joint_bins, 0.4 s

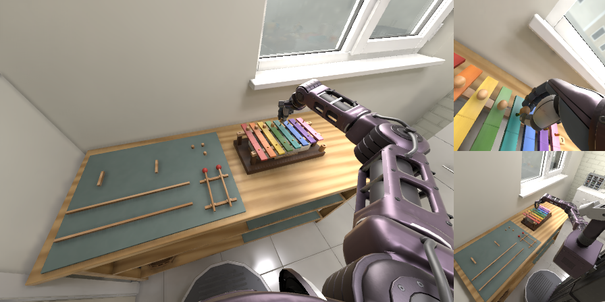R joints 83 55 -81 66 69 -57 26, 629 -392 146, 0 0 -100, 98 -20 0, 10, tips 12 28 104, 20 50 105, 6 50 105, -8 35 48, -18 34 44. Torso joints 612. Base. Head -13 47. Camera 129 -21 552, 66 -15 -73, -22 -97 0

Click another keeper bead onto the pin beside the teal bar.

123 126 128 125 128 131 128 0 128 128 128 128 128 128 128 128 128 128 128 128 128 128 128 128 128 128 128 128 128
